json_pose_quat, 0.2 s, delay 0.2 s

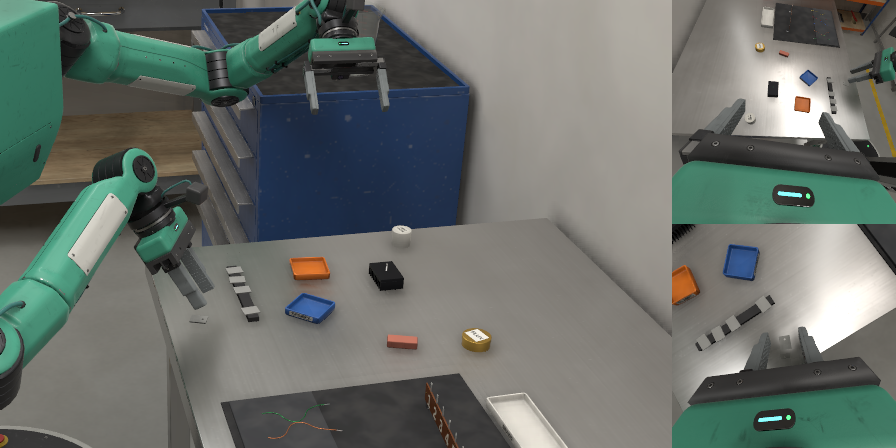R 501 -77 51, 53 10 -84, 18 -98 0, 42. L 609 301 241, 38 -68 -63, -88 -47 -2, 110. Camera 1089 -1428 873, -25 87 -43, 95 30 5
{"right": {"position": [0.501, -0.077, 0.051], "rotation": [0.024, -0.956, -0.088, -0.278], "gripper": 0.042}, "left": {"position": [0.609, 0.301, 0.241], "rotation": [0.212, 0.771, -0.469, 0.375], "gripper": 0.110}}

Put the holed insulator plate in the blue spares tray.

{"right": {"position": [0.501, -0.074, 0.041], "rotation": [0.024, -0.957, -0.087, -0.276]}, "left": {"position": [0.609, 0.300, 0.241], "rotation": [0.212, 0.771, -0.470, 0.375]}}
